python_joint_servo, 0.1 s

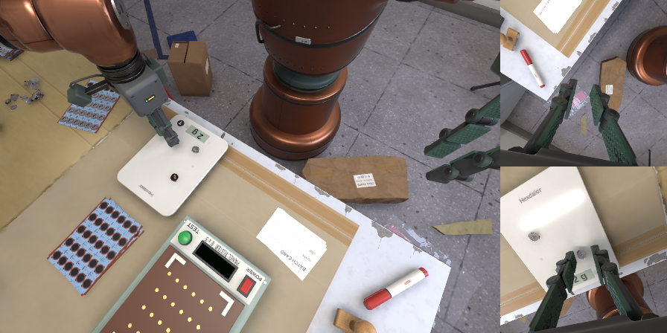R joints 121 43 -95 69 -67 84 -121, 708 -35 804, 0 0 -100, -19 -98 0, 30. L joints 106 97 -54 107 118 -111 -24, 574 419 966, 0 -5 -100, -92 -38 2, 26. Torso joints 135. Camera 830 291 1247, -33 -25 -91, -57 82 -2
right.servo_j([2.119, 0.757, -1.651, 1.204, -1.175, 1.470, -2.108])
right.gripper.move(0.030)
left.servo_j([1.841, 1.692, -0.949, 1.870, 2.061, -1.929, -0.421])
left.gripper.move(0.026)
torso.move(0.135)

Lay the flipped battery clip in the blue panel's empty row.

right.servo_j([2.102, 0.747, -1.647, 1.213, -1.188, 1.455, -2.232])
